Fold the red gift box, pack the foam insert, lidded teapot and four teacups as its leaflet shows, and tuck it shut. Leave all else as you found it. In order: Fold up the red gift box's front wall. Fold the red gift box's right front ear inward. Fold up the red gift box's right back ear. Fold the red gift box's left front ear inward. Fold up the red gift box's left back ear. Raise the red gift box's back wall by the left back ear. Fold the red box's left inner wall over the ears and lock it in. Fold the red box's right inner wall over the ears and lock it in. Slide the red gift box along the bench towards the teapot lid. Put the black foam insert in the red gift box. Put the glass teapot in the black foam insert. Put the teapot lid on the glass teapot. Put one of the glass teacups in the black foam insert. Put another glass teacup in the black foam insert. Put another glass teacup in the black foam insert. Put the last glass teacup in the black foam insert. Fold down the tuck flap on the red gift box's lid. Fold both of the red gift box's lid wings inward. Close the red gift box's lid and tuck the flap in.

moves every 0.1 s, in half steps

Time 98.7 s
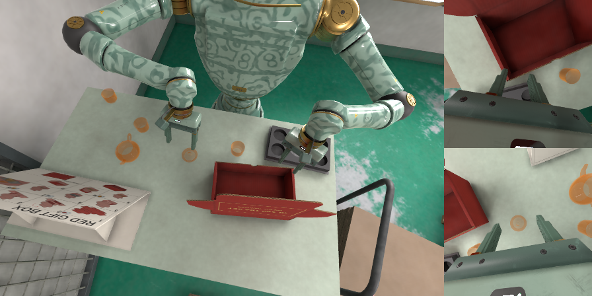C565 R468666328492594467403500526078e408605378 L561667314482596479427501568043e635632352

R382512519500484500518 L571510571504574498505
R381512520500484500500 L571510571504576501500
R381510520500484500508 L571510571503576503500
R381512520499484501500 L571510571500574506500
R385514519499484501500 L568510568499570510500
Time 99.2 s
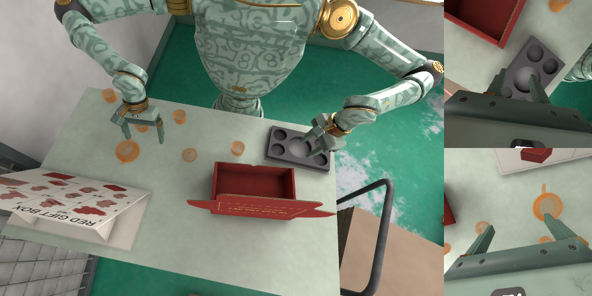C565 R437669333497594466401501511104e392608408 L579669332472596497485499599048e655619373

R398524516499486501500 L556520557499562510500
R417532512500488500500 L541528541498548509503
R452524506 L524522521499528504500
R485508502
R500500500500500503500
